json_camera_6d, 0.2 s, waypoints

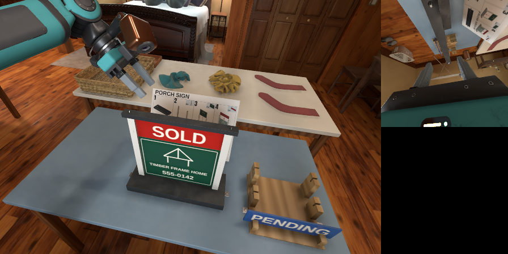R -127 -113 530, 60 68 42, 18 -63 75, 60. Camera 728, 5 -76 -65
{"arm": {"position": [-0.127, -0.113, 0.530], "rotation": [-0.778, 0.374, 0.505, 0.184, -0.633, 0.752], "gripper": 0.060}}

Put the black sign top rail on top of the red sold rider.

{"done": true}
